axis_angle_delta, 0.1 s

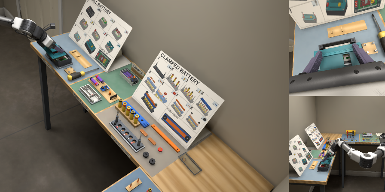R 804 11 100, 67 0 -74, 0 -100 0, 83. Base. Camera 144 -1223 1111, 56 46 -69, 74 -65 17

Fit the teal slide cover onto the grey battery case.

position: 0.7 0.1 -0.7; rotation: -0.03 -0.02 1.00 0.1; gripper: 7.3
base: 0.0 0.0 0.0
